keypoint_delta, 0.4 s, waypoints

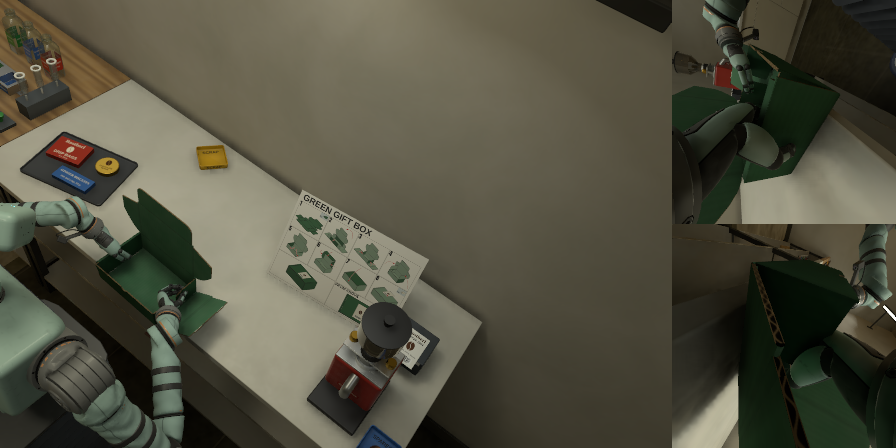R -175 1400 814, 53 43 73, -81 0 58, 0, tips 12 35 104, 17 44 104, 4 44 106. L -374 1419 935, 26 91 34, -80 0 60, 4, tips 13 -35 101, 17 -51 103, 4 -52 103. Base. Camera 2316, 15 77 62, 98 -19 0

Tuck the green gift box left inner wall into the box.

R501509500500499501500499501t506533480i499480489m500487492 L502500501505500496497500501t502479491i500514496m500512497 B500500500
